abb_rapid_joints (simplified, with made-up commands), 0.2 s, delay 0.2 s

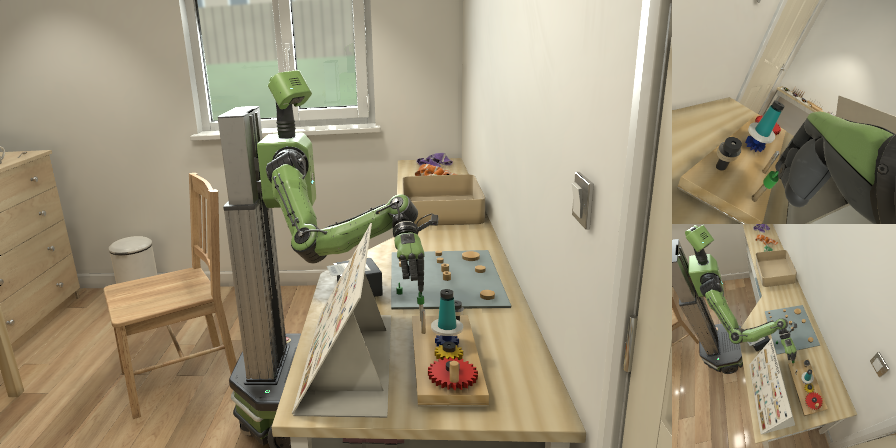R joints 28 58 85 -95 69, 479 -664 122, 10 -33 -94, 2 -94 33, 0, tips 21 44 80, 18 48 125, 6 44 74, -10 40 66. Torso joints 546. Base. Camera 442 -1955 737, -12 94 -32, 99 10 -6
MoveAbsJ [28.1,57.6,84.8,-95.0,69.2], v10, fine, tool0;
g_MoveTo 0.0;
Set_thumb [21.2,44.4,80.4];
Set_index [17.5,47.7,124.5];
Set_middle [5.9,43.9,74.2];
Set_ring [-10.1,40.1,66.2];
Set_torso [546.1];
Set_base [0.0,0.0,0.0];

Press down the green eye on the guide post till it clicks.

MoveAbsJ [27.8,57.1,83.8,-93.6,69.3], v40, fine, tool0;
Set_thumb [20.9,44.3,80.6];
Set_index [16.7,47.8,124.6];
Set_ring [-10.0,40.2,66.7];
